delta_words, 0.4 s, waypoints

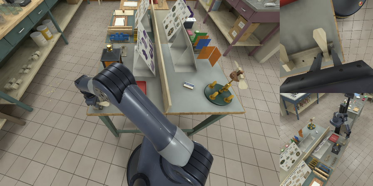R -287 689 358, -1 100 0, 0 0 -100, 34. Base. Camera 1590, 0 84 54, 100 0 0

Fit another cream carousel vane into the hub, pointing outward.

R right 0 close 34 B500501500
